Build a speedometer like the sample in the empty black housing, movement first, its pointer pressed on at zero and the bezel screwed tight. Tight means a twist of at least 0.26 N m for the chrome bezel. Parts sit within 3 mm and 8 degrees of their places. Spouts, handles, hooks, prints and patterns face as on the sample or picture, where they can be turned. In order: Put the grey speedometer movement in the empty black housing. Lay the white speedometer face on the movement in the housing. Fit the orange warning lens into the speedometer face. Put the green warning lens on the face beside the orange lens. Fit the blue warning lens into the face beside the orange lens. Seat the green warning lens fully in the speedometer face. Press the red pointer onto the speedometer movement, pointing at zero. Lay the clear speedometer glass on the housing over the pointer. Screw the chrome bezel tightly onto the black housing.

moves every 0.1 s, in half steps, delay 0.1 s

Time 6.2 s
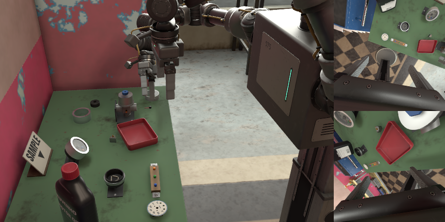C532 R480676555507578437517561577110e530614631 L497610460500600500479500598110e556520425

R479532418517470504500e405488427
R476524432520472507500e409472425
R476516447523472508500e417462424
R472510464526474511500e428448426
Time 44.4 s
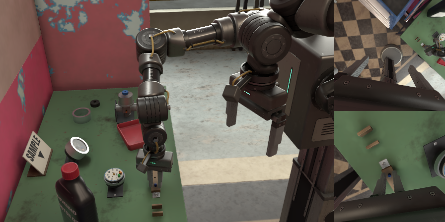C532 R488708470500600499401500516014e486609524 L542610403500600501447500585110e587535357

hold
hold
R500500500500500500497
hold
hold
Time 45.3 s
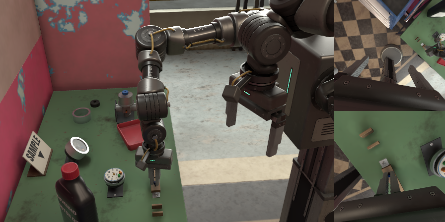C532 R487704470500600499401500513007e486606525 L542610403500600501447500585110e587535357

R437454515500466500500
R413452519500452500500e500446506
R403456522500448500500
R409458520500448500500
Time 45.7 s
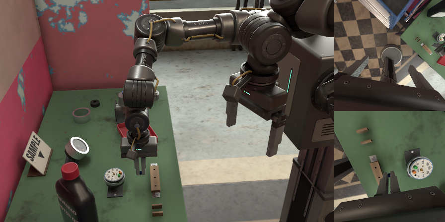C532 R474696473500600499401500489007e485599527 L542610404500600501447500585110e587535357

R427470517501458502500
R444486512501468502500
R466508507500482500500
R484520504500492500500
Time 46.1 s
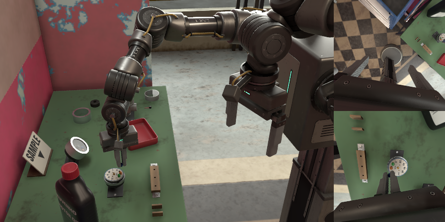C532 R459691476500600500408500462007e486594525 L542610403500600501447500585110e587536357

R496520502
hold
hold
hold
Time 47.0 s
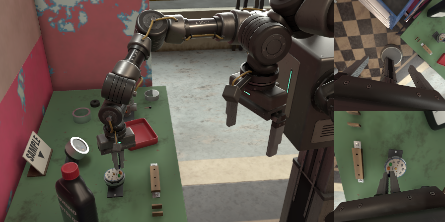C532 R459694477500600500408500460007e486596525 L541610403500600501447500585110e587536357

hold
R500506500
R500512500
R500514500
R498512501
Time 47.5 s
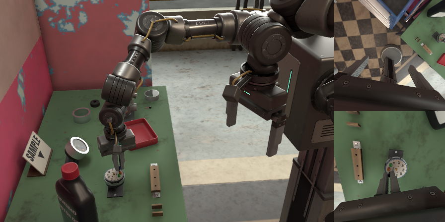C532 R459696477500600500408500460007e486597525 L542610403500600501447500585110e587536357

R501512502
R501510502
R500506500
R500502500
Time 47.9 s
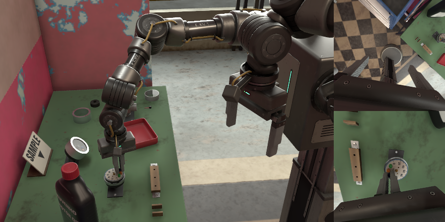C532 R459697477500600500408500460007e486598525 L542610403500600501447500585110e587536357

hold
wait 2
R500500500500500500506
hold
hold
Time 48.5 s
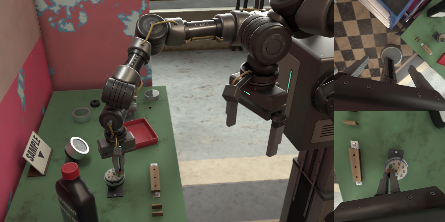C532 R459698477500600500408500460013e486599524 L542610403500600501447500585110e587536357

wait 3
R500488500
R502480499
R501480493
R502490484500500500487
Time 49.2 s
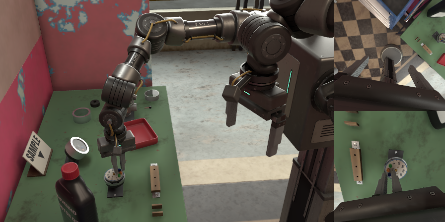C532 R459695476500600500408500460013e486597524 L541610403500600501447500585110e587536357

R503496475
R504500472
R505504474
R503506481
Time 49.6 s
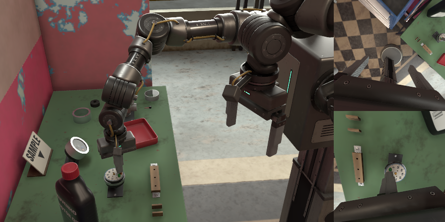C532 R459695472500600500408500460000e487598520 L542610403500600501447500585110e587536357

R503508490
R499510498
R501510502
R501510502
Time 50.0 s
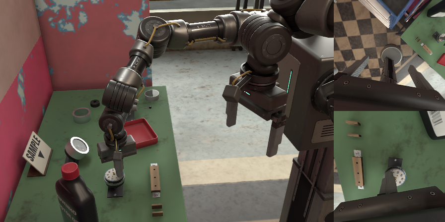C532 R460696470500600500408500460000e488599518 L542610403500600501447500585110e587536357

R501510502
hold
hold
R501502502
R501494502
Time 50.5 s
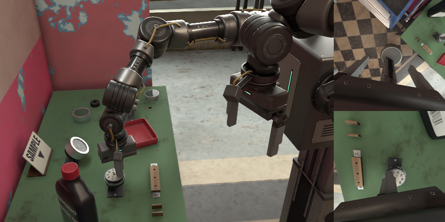C532 R460696470500600500408500460000e488599518 L542610403500600501447499585110e587536357

R500488500
R500486500e500482500
R501490502
hold
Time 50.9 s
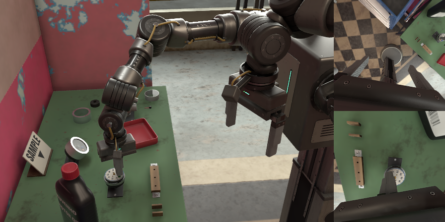C532 R460694470500600500408500460000e488597518 L541610403500600501447500585110e587535357

hold
hold
R503498512500490500520
R505498528500478500500
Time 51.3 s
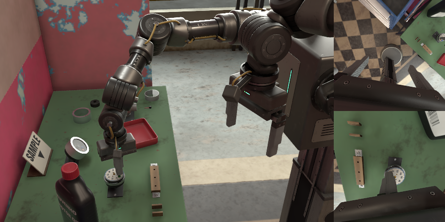C532 R460694470500600500408500460000e488596518 L541610403500600501447500585110e587535357

R509496553500458500500
R511494573500440500500
R515492595500424500500
R516492608500414500500e486474603
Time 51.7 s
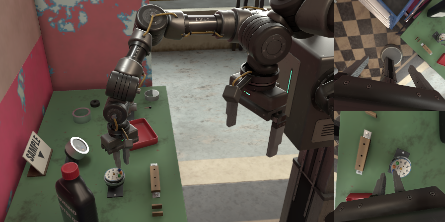C532 R462693484500600500432500427020e485590532 L542610403500600501447499585110e587535357

R519492615500408500500e490486617
R519494615499406498500e497486614
R517496616502406499500e504490609
R517496616502406499500e510498613
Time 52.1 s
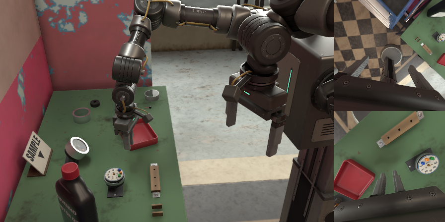C532 R465692505500600499482500402020e483588550 L541610404500600501447500585110e587535357

R519498613500406500500e516504612
R519498613500406500500e523508614
R519500615500404500500e530512615
R519500615502406499500e536514608
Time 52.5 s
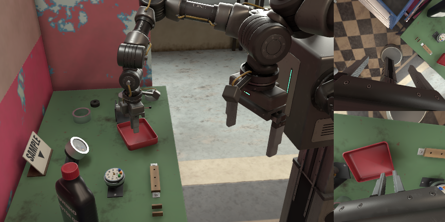C532 R469691531500600500553500415020e488588579 L542610403500600501447499585110e587535357

R517502616502406499500e543510604
R517502616502410499500e549518603
R518506618500424500500e558522604
R520514622500440500500e566528603
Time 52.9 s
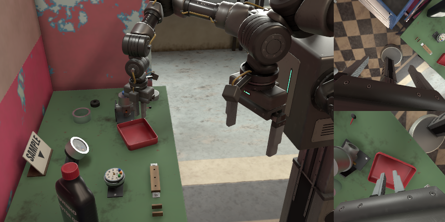C532 R472691552500600500590500456020e495591595 L541610403500600501447499585110e587535357

R521524623500462500500e568528591
R519526620502478499500e569538584
R517530621502488499500e570536575
R519532613502492499500e564526562
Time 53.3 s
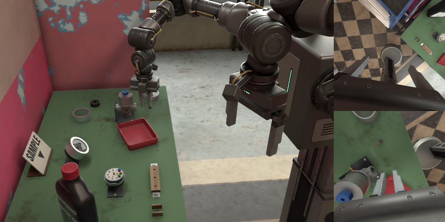C532 R476696576500600500598500480020e509597615 L542610404500600501447499585110e587535357

R515532595500494500500e552518543
R511534573500496500500e536520530
R506534541e519522514
R503530518e506518504
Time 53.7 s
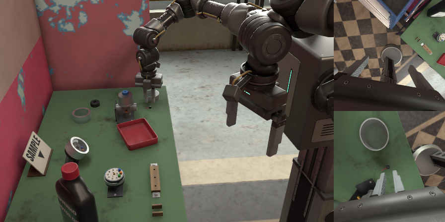C532 R479703594500600500599500484020e520602625 L542610404500600501447500585110e587535357

R500518504e500512500
R497506499
hold
R502498499500498500500
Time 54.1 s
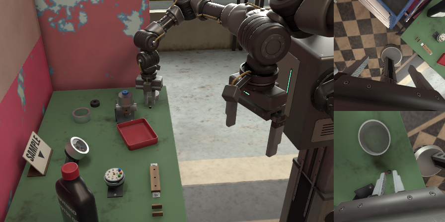C532 R479706596500600500599500483020e521604625 L541610403500600501447500585110e587535357

hold
hold
hold
hold
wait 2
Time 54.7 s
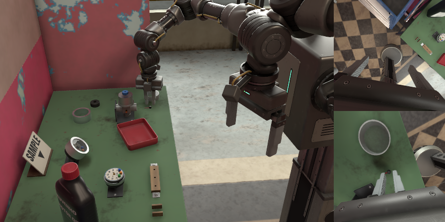C532 R479706596500600500599500484020e521604625 L541610404500600501447500585110e587535357

R499504503500492500500
R498508505500482500500
R500512506500480500500
R500516504500486500500
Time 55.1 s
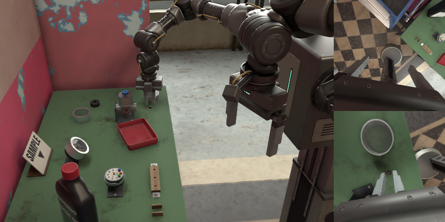C532 R479707596500600500600500494020e520605625 L542610404500600501447500585110e587535357

R500516504500492500500
R500514500
R500508500
hold
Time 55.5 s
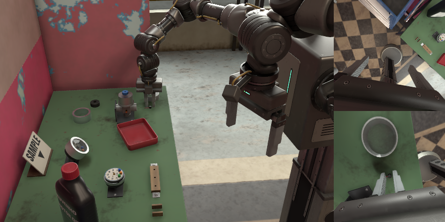C532 R479710597501600500600499497020e520606625 L542610404500600501447500585110e587535357

R500500500
R502500499500500500480
hold
hold
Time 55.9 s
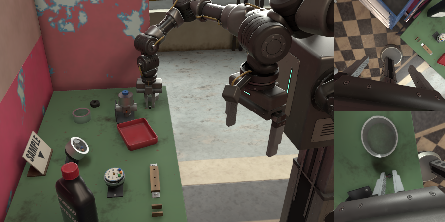C532 R479710597501600500600499497012e520606625 L542610404500600501447500585110e587535357

hold
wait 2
R500486500
R499474498500502500500
R500468489500510500500
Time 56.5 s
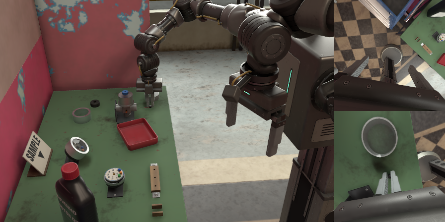C532 R479709597500600500600500497009e520606625 L541610404500600501447500585110e587535357

R502472478500522500500
R503478455500542500500
R504484436500560500500
R505488418500578500500
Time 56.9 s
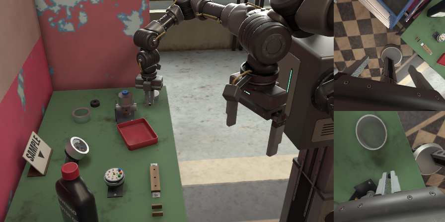C532 R479704591500600500597500476009e520604625 L542610404500600500447500585110e587535357

R503488408500588500500e454498463
R505488403500592500500
R505488403500594500500
R504488403500594500500
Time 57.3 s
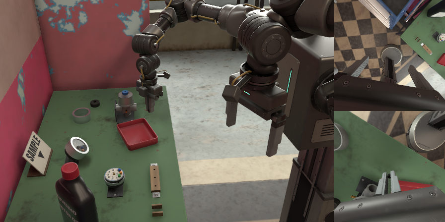C532 R480701572500600500566500425009e511604618 L541610403500600501447500585110e587535357

R502488404499594498500
R495488405499594498500
R489488405500594500500e450498432
R485488405500594500500e448492422
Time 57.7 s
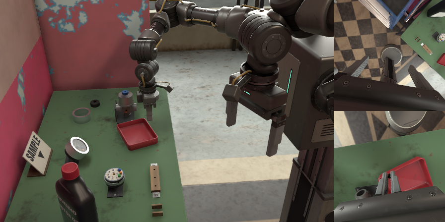C532 R480699553501600500507500400009e501605606 L542610404500600500447500585110e587535357

R481486406500594500500e451482418
R481488406500594500500e454486415
R481488406500596500500e461490415
R481486406500596500500e466484412
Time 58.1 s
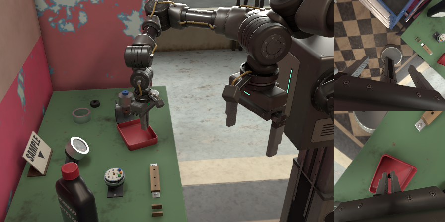C532 R476696534501600500445500417009e491603589 L541610403500600500447500585110e587535357

R481488406500594500500e470488411
R479488407501594502500e474490411
R477486408501594502500e479488411
R473486409498594501500e485480411
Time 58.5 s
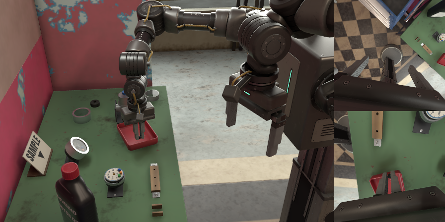C532 R472694515500600500405500468009e485601571 L541610403500600501447500585110e587535357

R468486412498594501500e490478407
R462490414500592500500e492494412
R458488413500594500500e498492406
R459488415500594500500e504496403
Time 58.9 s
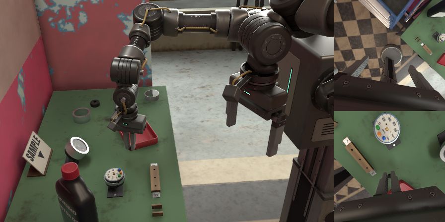C532 R464691494500600500409500541009e482598547 L542610403500600500447500585110e587535357

R459486415501592502500e508494404
R464488422501584502500e513502406
R467490431499574503500e516508418
R473498446498558501500
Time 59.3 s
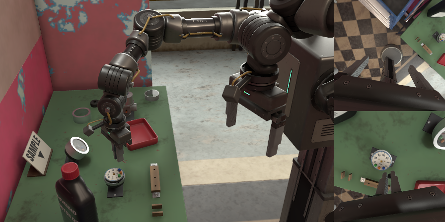C532 R457689480500600501442500582009e484597532 L542610403500600501447500585110e587535357

R480512463498544501500
R487522479500526500500
R494524492
R499516498
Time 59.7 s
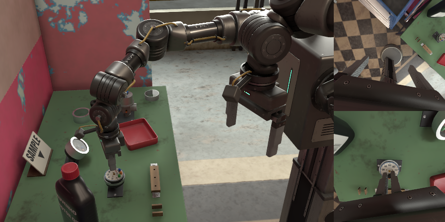C532 R453692473500600500467500594009e487602520 L541610403500600501447500585110e587535357

hold
R500500500
hold
hold
hold
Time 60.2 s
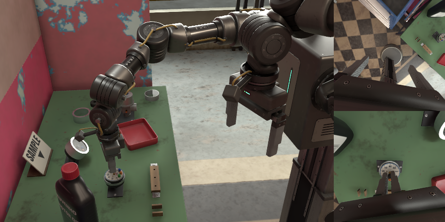C532 R454693473500600500466500594009e487603519 L542610403500600501447500585110e587535357

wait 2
R501506502
R501514502
R499518503
R498514501
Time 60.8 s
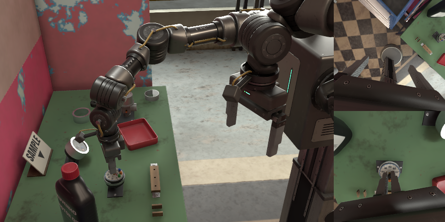C532 R453695473500600500466500594009e487604519 L542610403500600501447500585110e587535357

R500508500
hold
hold
hold
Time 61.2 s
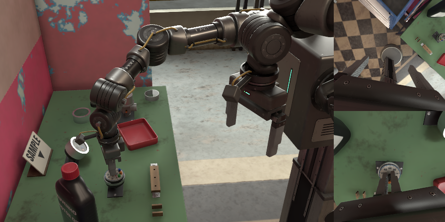C532 R453696473500600500466500594009e487605519 L542610403500600501447500585110e587535357

R500504500
R500508500
R500510500
R500514500
R500518500
R500520500
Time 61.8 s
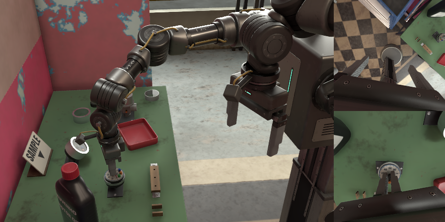C532 R453696473500600500466500594009e487605519 L542610404500600501447499585110e587535357

hold
hold
hold
R501524502
R501528502
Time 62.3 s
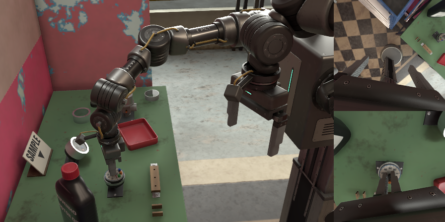C532 R453696473499600500466500594009e487606518 L542610404500600501447499585110e587535357

R501530502
R500532500
hold
hold
